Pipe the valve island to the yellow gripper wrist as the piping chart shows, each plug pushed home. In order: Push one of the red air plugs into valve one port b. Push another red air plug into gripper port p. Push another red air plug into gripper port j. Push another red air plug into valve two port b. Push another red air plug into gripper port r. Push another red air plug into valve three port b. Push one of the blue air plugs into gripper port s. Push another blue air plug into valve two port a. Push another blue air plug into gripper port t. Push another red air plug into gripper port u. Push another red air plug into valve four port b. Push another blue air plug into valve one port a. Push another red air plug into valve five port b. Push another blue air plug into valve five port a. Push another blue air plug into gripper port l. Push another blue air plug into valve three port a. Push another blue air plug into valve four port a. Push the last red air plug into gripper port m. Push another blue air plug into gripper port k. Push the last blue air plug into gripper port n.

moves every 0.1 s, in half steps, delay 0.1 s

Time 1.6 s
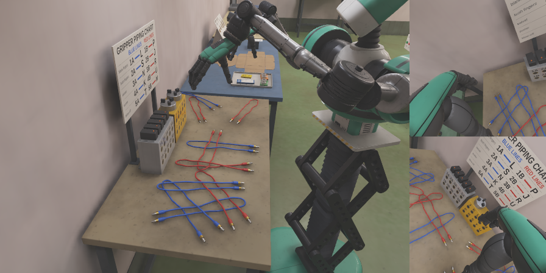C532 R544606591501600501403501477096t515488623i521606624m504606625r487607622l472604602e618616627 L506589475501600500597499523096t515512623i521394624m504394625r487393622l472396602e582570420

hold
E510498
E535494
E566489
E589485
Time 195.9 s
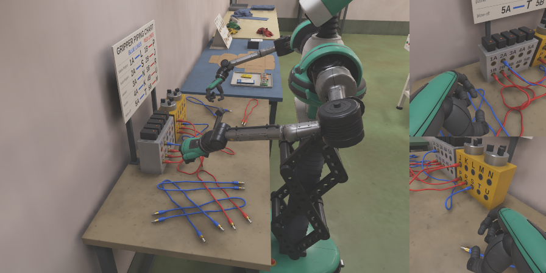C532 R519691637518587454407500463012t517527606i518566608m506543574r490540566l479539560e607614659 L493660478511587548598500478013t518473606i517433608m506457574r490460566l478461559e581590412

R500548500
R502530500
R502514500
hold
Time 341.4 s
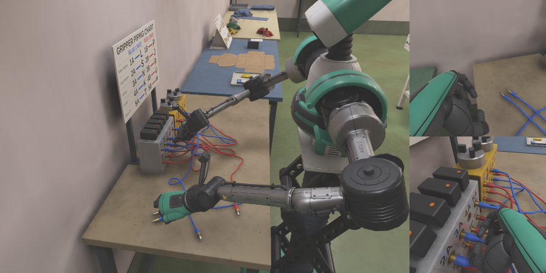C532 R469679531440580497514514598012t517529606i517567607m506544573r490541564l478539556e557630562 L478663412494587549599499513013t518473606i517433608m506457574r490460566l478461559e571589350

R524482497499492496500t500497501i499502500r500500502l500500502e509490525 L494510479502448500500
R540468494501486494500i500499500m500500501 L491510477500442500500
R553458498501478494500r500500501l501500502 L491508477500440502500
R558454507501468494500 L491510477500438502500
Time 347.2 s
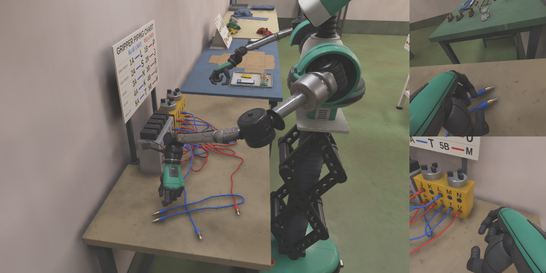C532 R523661637492587451401500516013t517527606i517567607m506544574r490540566l478539560e629589664 L463696455468594489470500595013t518473606i517433608m506457574r490460566l478461559e539615451

L500504500
L500500500
hold
hold
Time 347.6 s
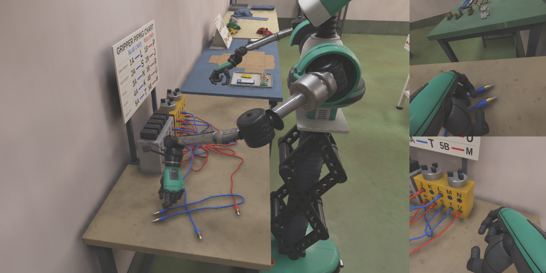C532 R522661637492587451401500516013t517527606i517567607m506544574r490540566l478539560e629589664 L463697455468594489470500595013t518473606i517433608m506457574r490460566l478461559e539616451

hold
L499510496493498497500
L500522490485494495500
L500530490480494494500
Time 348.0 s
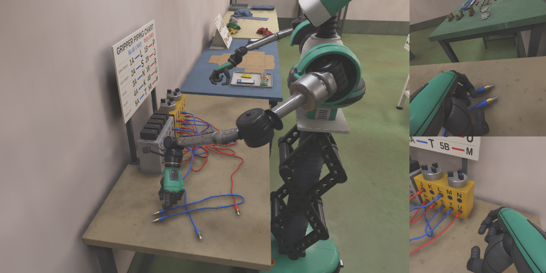C532 R523661637492587451401500516013t517527606i517567607m506544574r490540566l478539560e629589664 L463699454470594484468506595013t518473606i517433608m506457574r490460566l478461559e537617455

L500532490483496495500
L501528494489498496500
L500522500
L498512509
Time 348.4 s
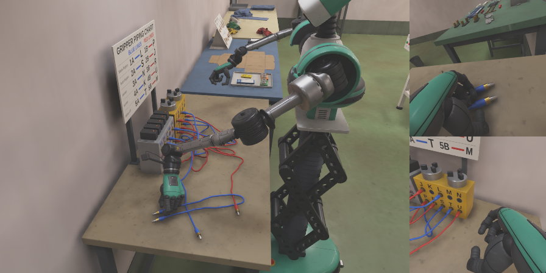C532 R522661637492587451401500516013t517527606i517567607m506544574r490540566l478539560e629589664 L463705453474593476466515593013t518473606i517433608m506457574r490460566l478461559e536622464

L495504515502500502500
L495500513507500505500
L497498507513500505500
L500494500518500507500
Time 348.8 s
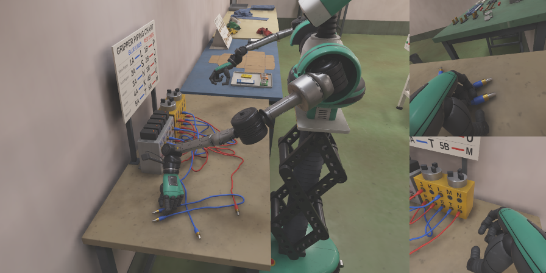C532 R522661637492587451401500516013t517527606i517567607m506544574r490540566l478539560e629589664 L462705455471594482466508594013t518473606i517433608m506457574r490460566l478461559e536622464

L501494496518500507500
L501496496513500504500
hold
hold
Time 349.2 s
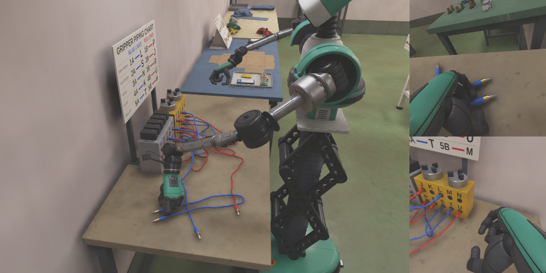C532 R523661637492587451401500516013t517527606i517567607m506544574r490540566l478539560e629589664 L462705455469594489466500594013t518473606i517433608m506457574r490460566l478461559e538620457

hold
hold
hold
L503502495500506500500
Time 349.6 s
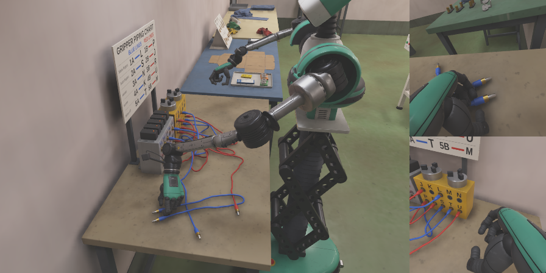C532 R522661637492587451401500516013t517527606i517567607m506544574r490540566l478539560e629589664 L462705455469594489466500594013t518473606i517433608m506457574r490460566l478461559e538620457

L504504491500510500500t500498501i500503500
L504508491500510500500t500495501i501505500
L503510495500506500500i501505500
L502508498t500497500i501505500
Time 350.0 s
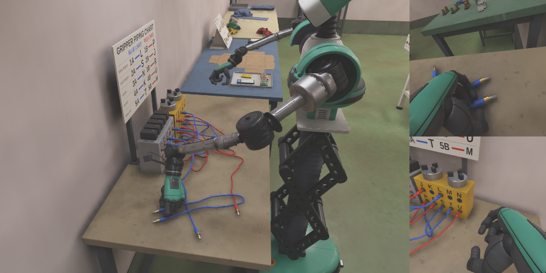C532 R523661637492587451401500516013t517527606i517567607m506544574r490540566l478539560e629589664 L463706454468594491472500596006t518469607i518438608m506457574r490460566l478461559e539620455

Lt500498500i500505500
Li500505500
Lt499498500i500505500
Lt500498498i501504498
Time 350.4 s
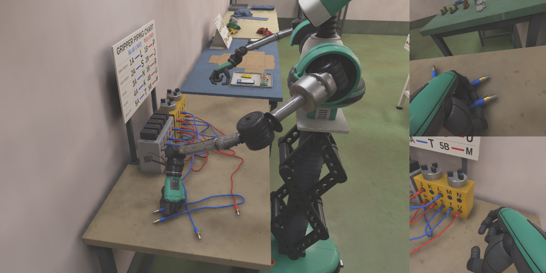C532 R523661637492587451401500516013t517527606i517567607m506544574r490540566l478539560e629589664 L463706453468594491472500596003t518468607i518442608m506457574r490460566l478461559e539620455

Lt501488494i503512493m500500497r500500498l501500498
Lt502480488i504519487r500500497
Lm500500497l501499497
Lt502485493i499514492m500500497r500500497
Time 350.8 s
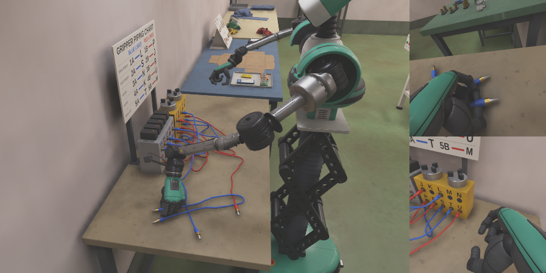C532 R522661637492587451401500516013t517527606i517567607m506544574r490540566l478539560e629589664 L463707453468594491472500596000t517466605i520444607m506457571r490460563l479460557e539620455

Lt502490496i501510495m500500497r500500497l501500498
Lt502491496i501510495m500500497l500500498
L500500500t502489495i500511493m500500497r500500497l500500498
L500494500t502490495i499511493m500500497l500500498
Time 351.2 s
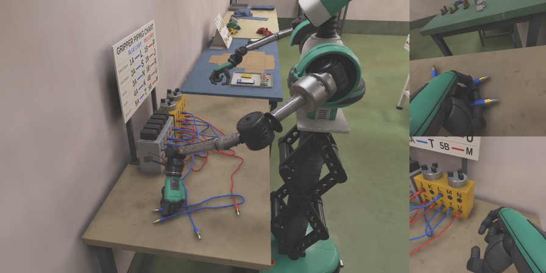C532 R523661637492587451401500516013t517527606i517567607m506544574r490540566l478539560e629589664 L463706453468594491472500596001t517465606i519443608m506456568r490460560l479460554e539620455

L500484500t502488494i502513492m500500497r500499497l500499498
L500466500t501491496i502511494m500500497l500499498
L500446502r500499498l500499498e500470471
L503430504500502502500m500499498r500499498e499464465
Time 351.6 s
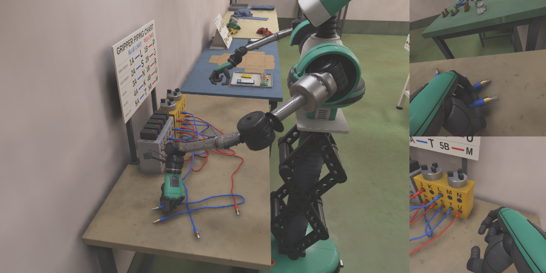C532 R522661637492587451401500516013t517527606i517567607m506544574r490540566l478539560e629589664 L463700454468594491472500596001t517466606i518443608m506456564r490459557l478459552e539617451

L507424515500504502500t502489494i503513492l500499499
L513428536501506504500t502486493i503515491m500499499r499499499
L520438557499510506500t502484491i504516489r499498500
L526448576500516508500t502482490i504518487
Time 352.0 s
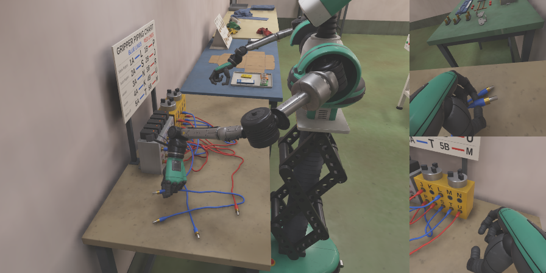C532 R523661637492587451401500516013t517527606i517567607m506544574r490540566l478539560e629589664 L465685461464593492477499597001t517465606i519443608m506455563r490458556l478458551e541611444

L530454588500518510500t503480489i505520486r500499500
L533456593500518512500t503480488i505520485e495490503
L533456593500518512500e491490508
L533458593502518510500e489494515
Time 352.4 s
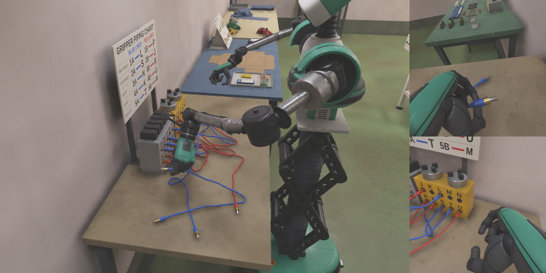C532 R523661637492587451401500516013t517527606i517567607m506544574r490540566l478539560e629589664 L473674483455589499492498600001t516465605i519444608m506455563r490457556l478458551e540609444

L533462593502518510500e486498521
L533468595502518508500e483500528
L534478597503520505500t503481489i504520486e481506537
L534488599503520504500t503483491i504518488r500500499e480510543
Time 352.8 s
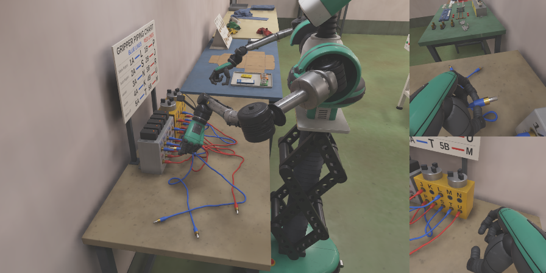C532 R523661637492587451401500516013t517527606i517567607m506544574r490540566l478539560e629589664 L479668504450587507506496600000t516465605i519444608m506455563r490457556l478458551e537609450

L535496601502520500500t502487494i503514491m500499499l500500499e480512551
L535500601504520499500t502492496i502510494r500499499e481512557
L535500601504520499500
L534500599502520500500
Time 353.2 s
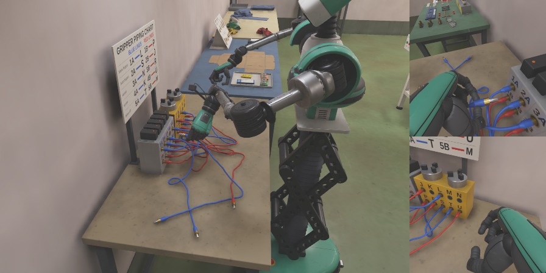C532 R522661637492587451401500516013t517527606i517567607m506544574r490540566l478539560e629589664 L486668523452586515519494598001t516465606i521443608m506454562r490456555l478458550e533612461

L525502593502516500500
L503510575502506500500e490508563
L480518555502496500500
L460526535502486500500t502491496i500511493m500501501r500501501l501500501
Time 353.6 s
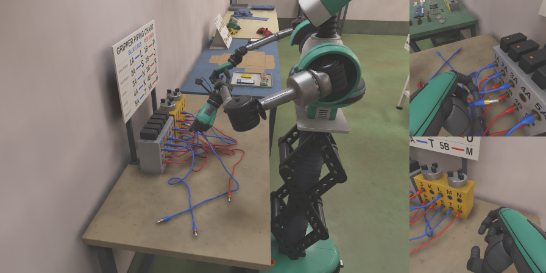C532 R523661637492587451401500516013t517527606i517567607m506544574r490540566l478539560e629589664 L487670539453586518524493597001t516465606i521443608m506454562r490456555l478458550e531614475

L455534517502484500500t502488494i500514491
L463540508502488500500t503486493i500515490
L476538503t504484491i499517489
L486528501500498500500t505482490i502519487
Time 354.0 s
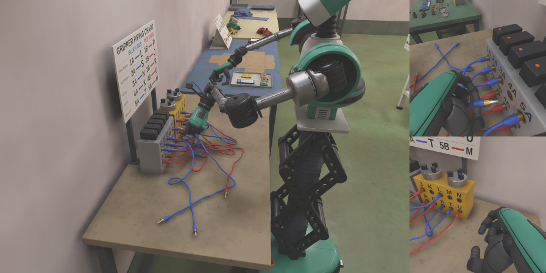C532 R522661637492587451401500516013t517527606i517567607m506544574r490540566l478539560e629589664 L479678542452587514515492599001t515465605i519443608m506455563r490457556l478458551e532618483

L494516501t505482489
L498506500t504484491i503517488
L500502500t503488494i502513492m500499499r499499499l500500499
Lt503491496i502510494
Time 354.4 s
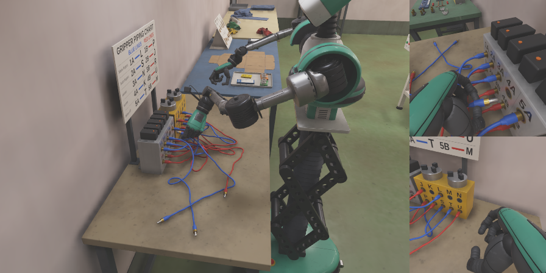C532 R523661637492587451401500516013t517527606i517567607m506544574r490540566l478539560e629589664 L478680542452587514515492599001t516465605i520443608m506455562r490457556l478458550e532619484

hold
hold
hold
hold
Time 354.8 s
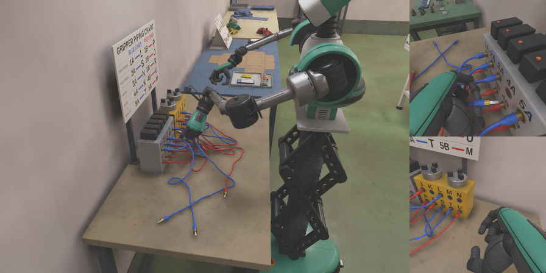C532 R523661637492587451401500516013t517527606i517567607m506544574r490540566l478539560e629589664 L478680542452587514515492599001t516465606i523444608m506454562r489456555l478458550e532619484

L498498500500496498500
L494498501499490496500
L488500502498482492500
L486500503500476488500
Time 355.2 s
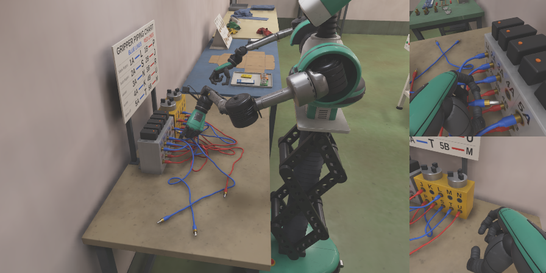C532 R523661637492587451401500516013t517527606i517567607m506544574r490540566l478539560e629589664 L476680542455589509505493600001t516465606i523444608m506454562r489456555l478458550e532619488

L487498505501474485500e499490547
L486498503502474487500
L488498502500480492500t504490495i498512492m500501501l500500501
L494498501501488494500t504491496i498511493
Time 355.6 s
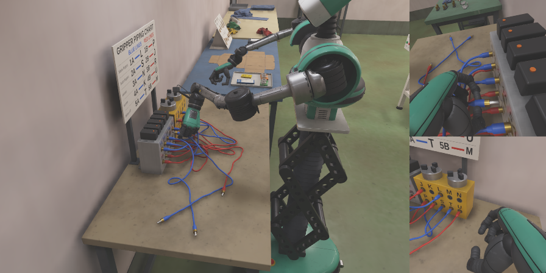C532 R522661637492587451401500516013t517527606i517567607m506544574r490540566l478539560e629589664 L474680543461592503488492599001t516465606i523444608m506455562r489456555l478458550e533617497

L498498500499494496500
Lt503490496
hold
hold
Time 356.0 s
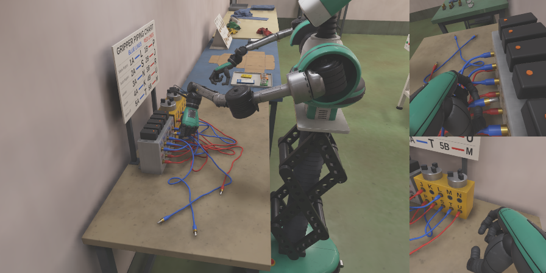C532 R523661637492587451401500516013t517527606i517567607m506544574r490540566l478539560e629589664 L474680543462593502487493599001t517466606i520443608m506455563r489456555l477458551e533617499

hold
hold
hold
hold
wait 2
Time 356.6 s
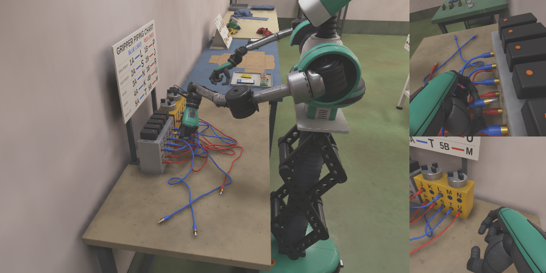C532 R523661637492587451401500516013t517527606i517567607m506544574r490540566l478539560e629589664 L474680543462592502487493599001t516466606i520443608m506455563r489456555l477458551e533617499

hold
L500500500502504498500
L498498500501508496500
L498498500501512494500
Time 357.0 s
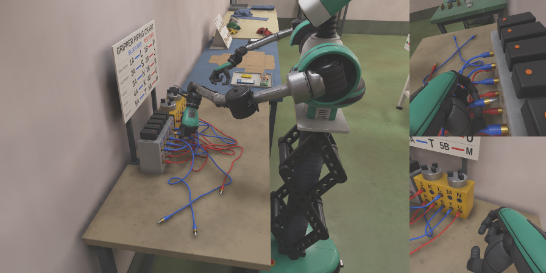C532 R522661637492587451401500516013t517527606i517567607m506544574r490540566l478539560e629589664 L474680543464593504490492599001t516466606i520443608m506455563r489456555l477458551e533617498

L498498498501516494500
L494498499501514494500
L488498500
L486498503499500504500
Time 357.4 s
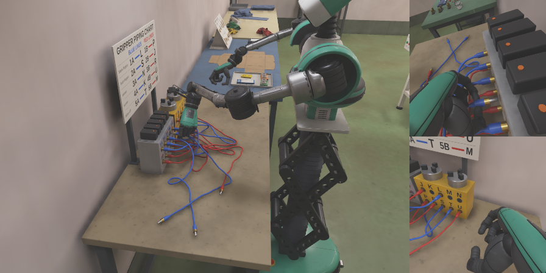C532 R523661637492587451401500516013t517527606i517567607m506544574r490540566l478539560e629589664 L472680543468594507498492600001t516466606i520443608m506455563r489456555l477458551e532616497

L489498504500496510500
L489498504499494515500
L488498502500492518500t503487493i502513492
L488500502499492516500t504485492i502515490
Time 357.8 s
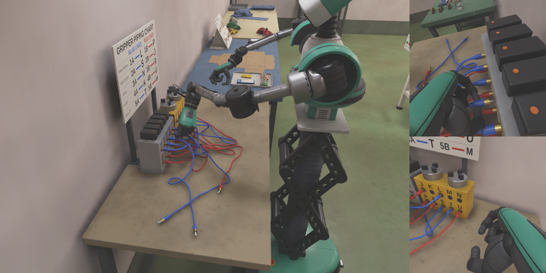C532 R523660637492587451401500516013t517527606i517567607m506544574r490540566l478539560e629589664 L470680543458591505495492600001t515465606i519443608m506455563r489456555l477458551e533616498

L488500502500494512500t505483491i504517489
Lt505482489i504519487
Lt507480488i505521486
Lt507479487i505522485
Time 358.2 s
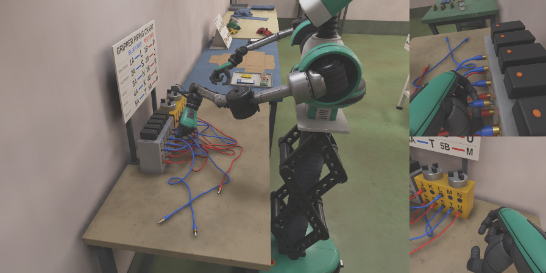C532 R523660637492587451401500516013t517527606i517567607m506544574r490540566l478539560e629589664 L470680543454589504493492599000t513465606i518443608m506455563r489456556l477458551e533617498

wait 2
L490498502498498500500
L488498502
L484498503500496500500
L476498505
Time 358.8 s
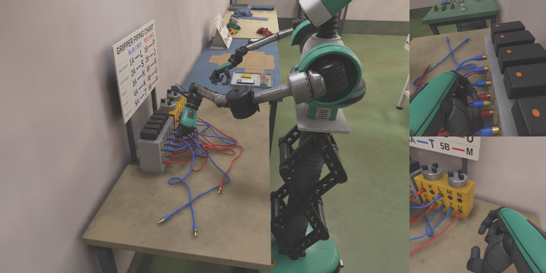C532 R523660637492587451401500516013t517527606i517567607m506544574r490540566l478539560e629589664 L470679543454589503492492599000t513464606i518443608m506455563r489456556l477458551e533617499

L469498508500496500500
L465498509498494502500
L467498509498496502500
L471500508
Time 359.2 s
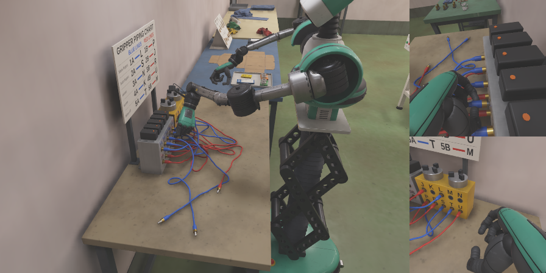C532 R524660637491587451401499516013t517527606i517567607m506544574r490540566l478539560e629589664 L468679544454589502489492599000t509463605i518443609m506455563r489456556l477458551e534616503

L481500506500502500500
L490500502498504500500
L496500501498504500500
L498500502498504500500
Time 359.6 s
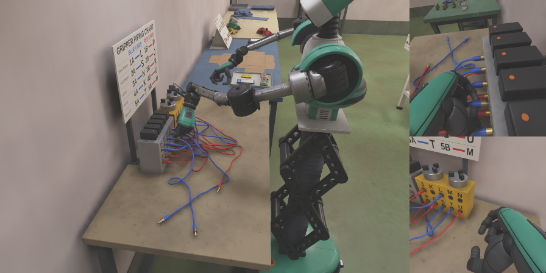C532 R523660637492587451401500516013t517527606i517567607m506544574r490540566l478539560e629589664 L468679544454589503491492599000t510463605i518443609m506455563r489456556l477458551e533617500

L498500502
Lt510479487i505523484
hold
hold
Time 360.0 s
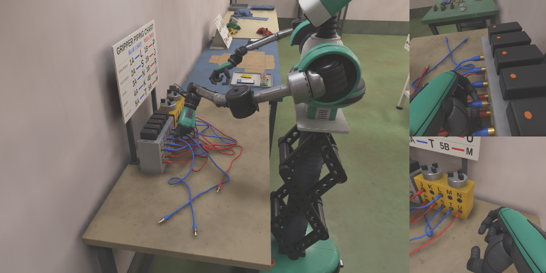C532 R523660637492587451401500516013t517527606i517567607m506544574r490540566l478539560e629589664 L468679543454589503492492599000t511464606i519443609m506455563r489456556l477458551e533617500

L498500502500500500500t509481488i504521485m500500501r500501501l501501501
Lt508490495i502511492m500501505l500500502
L500500500t506501501i500499498m500502508r501504506l502503505
L500500500500502502500t505505501i499494499m500500506r501503509l501502507
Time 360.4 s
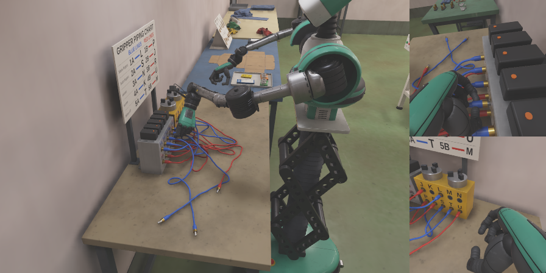C532 R523661637492587451401500516013t517527606i517567607m506544574r490540566l478539560e629589664 L468679543454589504492492599000t512464606i518443609m506457567r490458558l478459553e533617499

L506502499500514508500t506505501i499494499m500500504r501502509l501502506e494498471
L514506497499528515500t505505500i499495499m500500502r500500506
L520508496498534519500i500498500m500500502r500499502l500500502
L522510496500532518500t500499500i500503500m500500503
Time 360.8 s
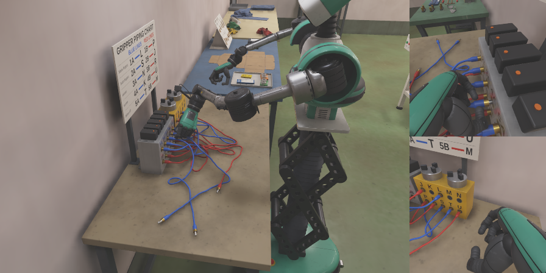C532 R523661637492587451401500516013t517527606i517567607m506544574r490540566l478539560e629589664 L470679543447584512510492599007t520469606i518437607m506457571r490460567l479461559e532617490

L514508497500520512500t498496501m500500503
Lt498496500i501505500
L500502500500502500500t499496500i501505500
Lt499498500i500505500
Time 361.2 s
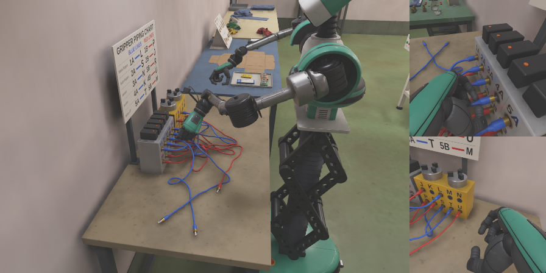C532 R523661637492587451401500516013t517527606i517567607m506544574r490540566l478539560e629589664 L472680543444581517519492598001t518465606i519441608m506457574r490459566l478461560e532618485

Li499499500
Lt500502499i500501499
Lt501494496i502509495m500500498r500500498l501500499
Lt502485491i504517490m500500497r500500497l501500497
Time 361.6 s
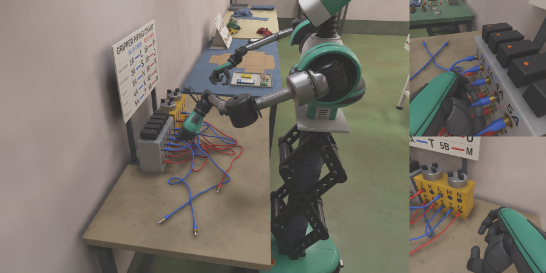C532 R523661637492587451401500516013t517527606i517567607m506544574r490540566l478539560e629589664 L472681543444581517519492598000t518465606i518442608m506457574r490459566l479461560e532618485

Lt503480487i505521486m500500497
Lt503479486i505521485m500500497r500500497l501500497
Lm500500497r500500497l500500498
Lm500500497l500500498
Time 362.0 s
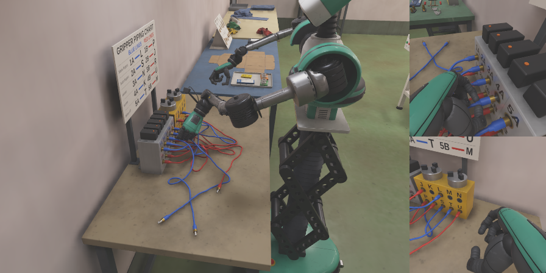C532 R523661637492587451401500516013t517527606i517567607m506544574r490540566l478539560e629589664 L472681543444581517519492598000t518464606i518443609m507457570r491460562l479461556e532618485

Lt502479486i505522484m500500497r499500497l500500498
hold
Lm500500497r500500497l500499498
L498498500
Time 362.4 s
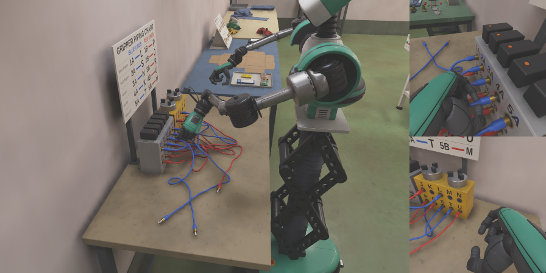C532 R523661637492587451401500516013t517527606i517567607m506544574r490540566l478539560e629589664 L472681543444581517519492598000t518463606i518443609m507457566r490460559l479460554e532618485

L494498501t502479486i505523482m500500497r500499498l500499498
L490496502
L484496503
L476496505m500499499r500499499l500499499
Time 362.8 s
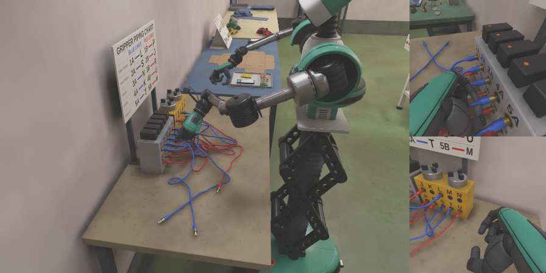C532 R523660637492587451401500516013t517527606i517567607m506544574r490540566l478539560e629589664 L472680543445582517519492598000t517463606i518442609m507457564r490459557l478459552e532618485

L471496506
L467498507
L469498506m500499500r499499499e502504510
Le503510505
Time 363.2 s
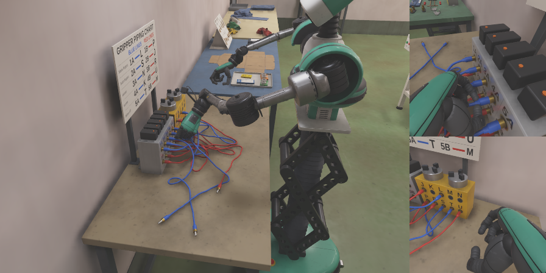C532 R524660637491587451401499516013t517527606i517567607m506544574r490540566l478539560e629589664 L470680543445582517519492598000t517463606i518442609m507455563r490458556l478458551e532618487

L484500503
L494500501
L498500500
L502500500
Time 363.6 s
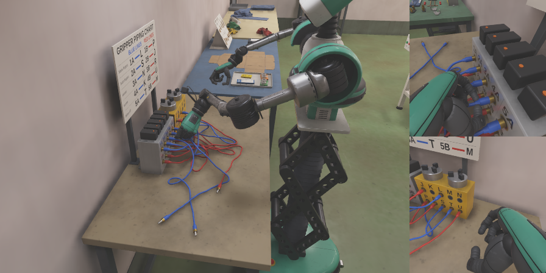C532 R523660637492587451401500516013t517527606i517567607m506544574r490540566l478539560e629589664 L470680543444581517519492598000t517463606i518443609m507455563r489458556l478458551e532620486

hold
hold
R496500480500504500500 Li505523483r500499500
R490502459500510500500 Lt502486491i503516488m500501502r500500502l500500501
